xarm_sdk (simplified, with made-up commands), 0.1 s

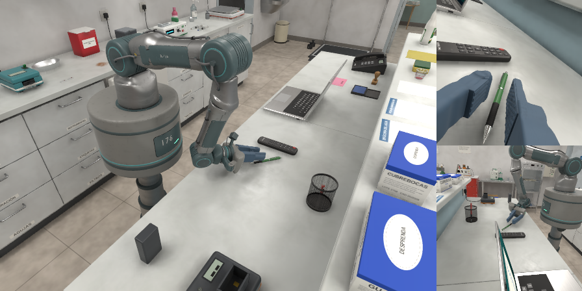R 484 162 939, 61 75 -27, 79 -60 11, 23. Camera 802 -647 1613, -43 68 -59, 84 54 0
arm.set_servo_cartesian([483.9, 161.8, 938.7, 158.0, -73.1, 73.9])
arm.set_gripper_position(217)

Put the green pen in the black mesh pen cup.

arm.set_servo_cartesian([485.9, 162.3, 936.0, 158.2, -73.1, 73.7])
